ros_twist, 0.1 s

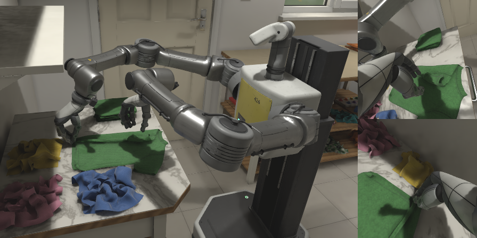R 776 -112 827, -15 0 -99, 99 -1 -15, 0, tips 19 52 131, 19 61 136, 6 55 133, -11 53 131. L 555 -39 896, 0 0 -100, -57 82 0, 35, tips 15 -26 134, 25 -78 135, 7 -78 135, -12 -77 131. Base. Camera 742 901 1457, -30 -82 -49, -95 31 5

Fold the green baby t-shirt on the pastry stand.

right_twist: {linear: {x: 0.000, y: -0.003, z: 0.000}, angular: {x: 0.00, y: 0.00, z: 0.00}}
right_gripper: {position: 0.000}
right_thumb: {thumb_x: 0.000, thumb_y: 0.000, thumb_z: 0.000}
right_index: {index_x: 0.000, index_y: 0.000, index_z: 0.000}
right_middle: {middle_x: 0.000, middle_y: 0.000, middle_z: 0.000}
right_ring: {ring_x: 0.000, ring_y: 0.000, ring_z: 0.000}
left_twist: {linear: {x: 0.009, y: -0.093, z: -0.055}, angular: {x: 0.00, y: 0.00, z: 0.00}}
left_gripper: {position: 0.028}
left_thumb: {thumb_x: -0.002, thumb_y: 0.079, thumb_z: 0.022}
left_index: {index_x: 0.000, index_y: -0.031, index_z: 0.010}
left_middle: {middle_x: 0.000, middle_y: -0.005, middle_z: 0.010}
left_ring: {ring_x: 0.000, ring_y: 0.000, ring_z: 0.000}
cmd_vel: {linear: {x: 0.000, y: 0.000}, angular: {z: 0.00}}
